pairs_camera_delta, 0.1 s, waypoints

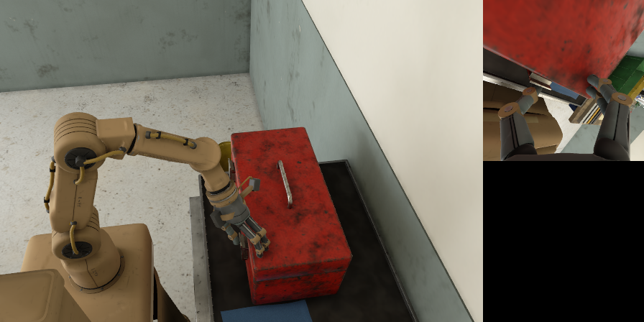R 14 175 817, 37 82 45, 68 9 -72, 63, tips 0 -38 122, 10 40 123, -10 40 123. Camera 886, 0 -68 -74

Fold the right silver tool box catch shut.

position x=+3 y=+5 z=+6 rotation rx=-0.4 ry=+1.8 rz=+1.8 grip=-19 thumb thumb_x=+0 thumb_y=+19 thumb_z=-3 index index_x=+0 index_y=-17 index_z=-1 middle middle_x=+0 middle_y=-17 middle_z=-1
